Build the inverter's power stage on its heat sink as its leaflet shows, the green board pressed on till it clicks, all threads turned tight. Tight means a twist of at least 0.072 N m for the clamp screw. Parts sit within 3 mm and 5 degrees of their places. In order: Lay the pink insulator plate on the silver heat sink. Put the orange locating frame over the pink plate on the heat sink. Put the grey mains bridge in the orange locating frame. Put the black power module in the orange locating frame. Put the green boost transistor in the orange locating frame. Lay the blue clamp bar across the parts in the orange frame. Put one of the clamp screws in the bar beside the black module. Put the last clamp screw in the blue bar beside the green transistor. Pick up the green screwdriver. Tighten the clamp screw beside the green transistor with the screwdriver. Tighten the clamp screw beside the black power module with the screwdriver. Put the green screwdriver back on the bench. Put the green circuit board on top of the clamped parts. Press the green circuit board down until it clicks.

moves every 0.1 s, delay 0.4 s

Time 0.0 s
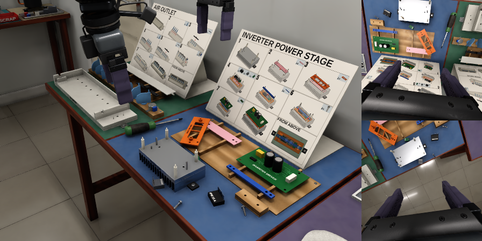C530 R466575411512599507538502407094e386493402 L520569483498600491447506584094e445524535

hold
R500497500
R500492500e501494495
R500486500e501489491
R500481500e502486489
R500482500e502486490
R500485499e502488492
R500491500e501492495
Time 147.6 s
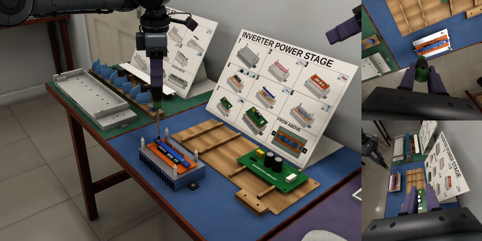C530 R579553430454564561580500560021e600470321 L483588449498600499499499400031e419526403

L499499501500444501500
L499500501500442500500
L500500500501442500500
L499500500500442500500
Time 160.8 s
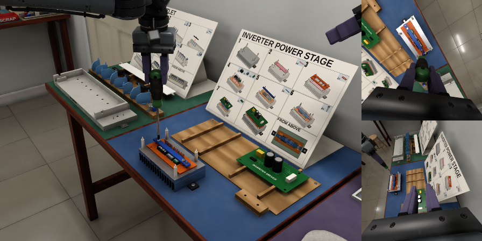C530 R579553430454564561580500560021e600470321 L482588449499600502401499512031e401523419

L500501500500525500500
L500503500500546500500
L499503500500556500500
L499502500500558500500
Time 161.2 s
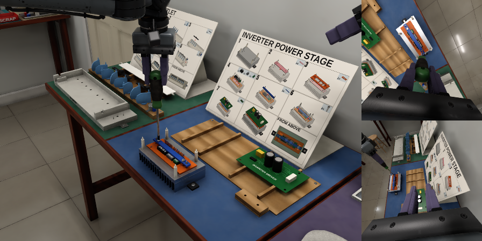C530 R579553430454564561580500560021e600470321 L482588449499600502401499513031e401523418

L499502500501559501500
L499502500501558501500
L498502502500558500500
L499502501501558500500
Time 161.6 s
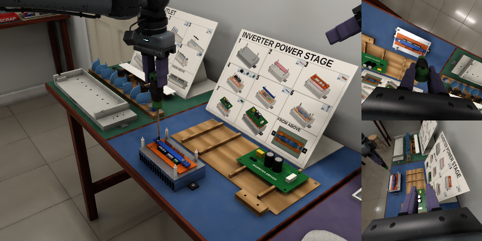C530 R579553430454564561580500560021e600470321 L482588449501600501431500573031e401522412

L500502501501558500500
L500502502501559500500
L500502501501558500500
L500502502500558500500
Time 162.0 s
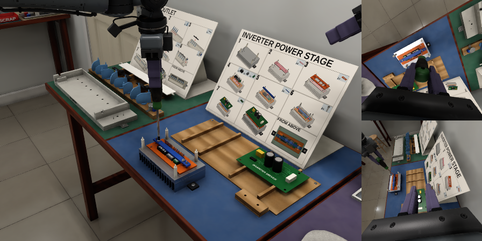C530 R579553430454564561580500560021e600470321 L482588449502600500513500599031e401522407

L500502501501559500500
L500502501501558500500
L501502501500558500500
L501502501500558500500e510504503
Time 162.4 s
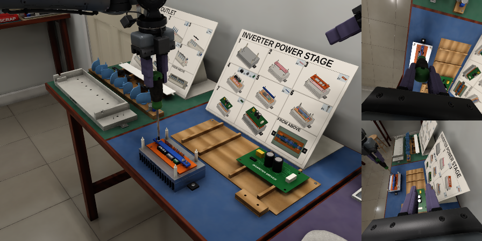C530 R579553430454564561580500560021e600470321 L482588449501600499585500552031e405522404

L501502500500559500500
L500502500500558499500
L501502500500558500500
L501502499500558500500e507504507
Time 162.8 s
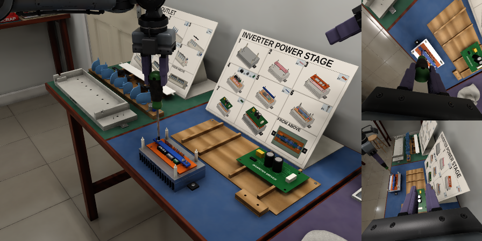C530 R579553430454564561580500560021e600470321 L482588449500600498594500467031e412524403

L500502500500559499500e501502507
L500501500500555499500
L501498500500533500500
L501494500500508500500
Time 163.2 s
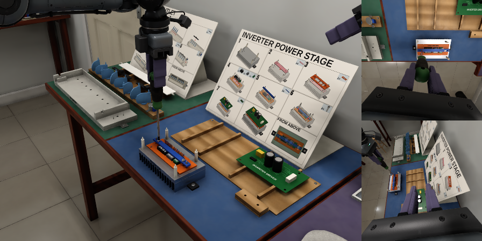C530 R579553430454564561580500560021e600470321 L482589449498600499534499406031e417526404

L500494500500477500500
L499498501500453500500e487498497
L500500501500444500500
L500499501500443500500
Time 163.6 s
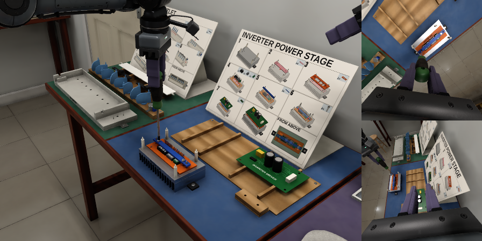C530 R579553430454564561580500560021e600470321 L483588449498600500472499404031e420526404

L500499501501442500500
L499500500501442500500
L499500500500442500500
L500500500500443500500
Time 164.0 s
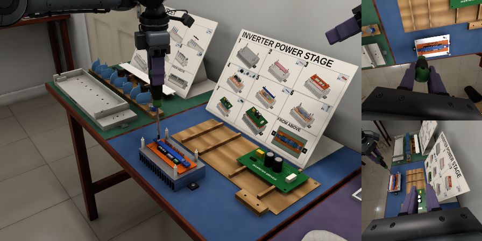C530 R578553430454564561580500560021e600470321 L482587449499600498540499408031e418525401

L500500500500443500500
L499500500500443500500
L500500500500442500500
L500500499501442500500
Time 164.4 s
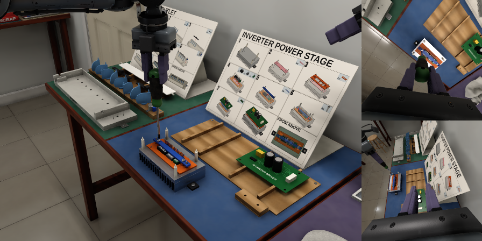C530 R579553430454564561580500560021e600470321 L482587449500600498596499474031e411524402

L499499499500442500500
L499500500500442500500
L501500499500442500500
L500500500500442500500
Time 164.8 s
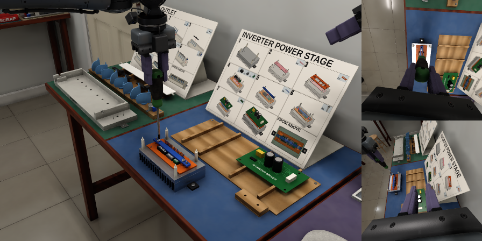C530 R579553429454564561580500560021e600470321 L482587449501600499582499558031e405523403

L500500500500442500500
L501500500500442500500
L501500500500443500500
L501500499500442500500
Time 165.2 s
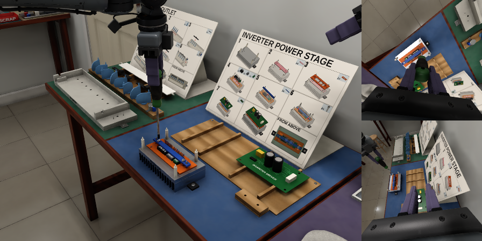C530 R579553430454564561580500560021e600470321 L482587449502600501507499600031e400522408

L500500500500442500500
L500500501500446500500e508504515
L501501500499467500500
L501503500500489500500
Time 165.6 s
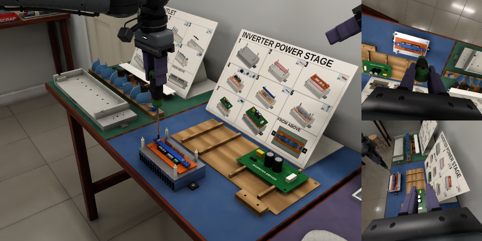C530 R579553430454564561580500560021e600470321 L482587449500600502427499568031e400522414

L499503500500498500500
hold
hold
L500501500500525501500
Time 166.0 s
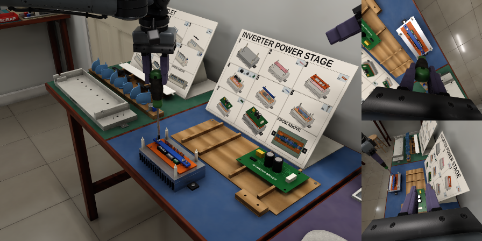C530 R579553430454564561580500560021e600470321 L482588449499600501401499512031e402524419

L500502500500549501500
L499502500500557500500
L498502500500558500500
L499502500500559500500
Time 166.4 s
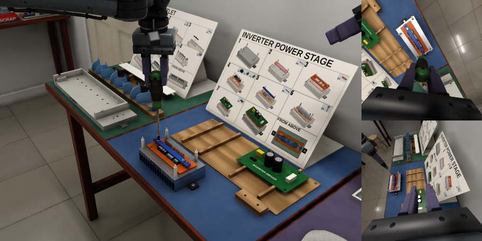C530 R579553430454564561580500560021e600470321 L482588449500600501401499517031e402524418

L499502500500559500500
L499502500501558500500
L499502501501558500500
L499502501501559500500
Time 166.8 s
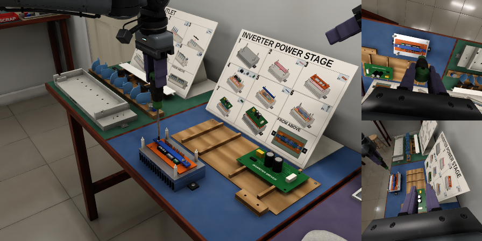C530 R579553430454564561580500560021e600470321 L482588449501600501449500586031e401522412

L500502501501558500500
L500502501501558500500
L500502501501559500500
L500502501501559500500
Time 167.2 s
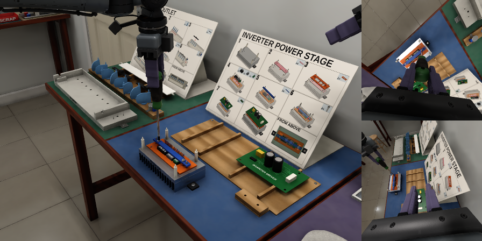C530 R579554430454564561580500560021e600470321 L482588449502600499535500594031e402522407

L500502501500559500500
L500502501500558500500
L501502501500558500500
L500503500500558499500
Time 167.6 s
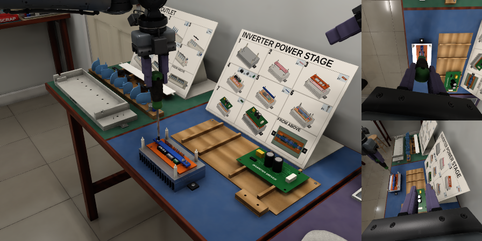C530 R579553430454564561580500560021e600470321 L482588449501600498595500532031e406523404

L501503500501559499500
L500503500500559499500
L501503500500558500500e508504506
L501503499500558500500e501503508
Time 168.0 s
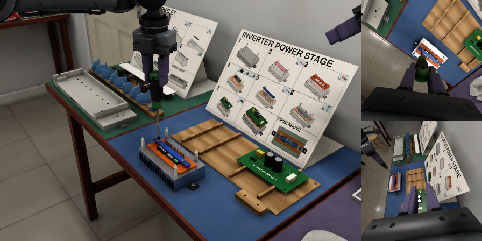C530 R579553430454564561580500560021e600470321 L482588449499600498585500447031e413524403

L499502499500555500500
L500498499500534500500
L500495500500508500500
L500495500500477500500
